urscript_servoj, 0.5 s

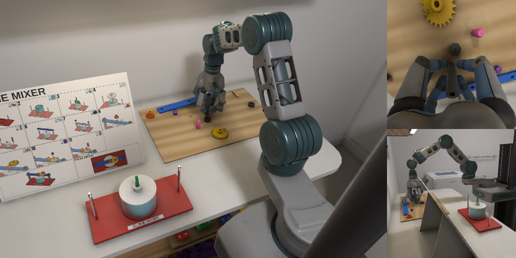R joints 10 -8 37 90 0 53 -32, 659 -40 48, 0 0 -100, 86 51 0, 36, tips 0 -28 158, 27 0 158, 0 27 157, -28 0 158. Torso joints 552. Base. Camera -136 424 736, 66 -34 -66, -41 -91 6
servoj([0.1755, -0.1461, 0.6380, 1.5755, -0.0061, 0.9310, -0.5547])
rq_move(198)
set_thumb([0.000, -0.028, 0.158])
set_index([0.027, 0.000, 0.158])
set_middle([0.000, 0.027, 0.157])
set_ring([-0.028, 0.000, 0.158])
set_torso([0.552])
set_base([0.000, 0.000, 0.0000])

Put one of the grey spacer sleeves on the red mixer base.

servoj([0.1748, -0.1479, 0.6508, 1.5861, -0.0049, 0.9043, -0.5538])
rq_move(207)
set_thumb([0.000, -0.022, 0.158])
set_index([0.022, 0.000, 0.158])
set_middle([0.000, 0.022, 0.157])
set_ring([-0.022, 0.000, 0.158])
set_base([0.000, 0.000, 0.0001])
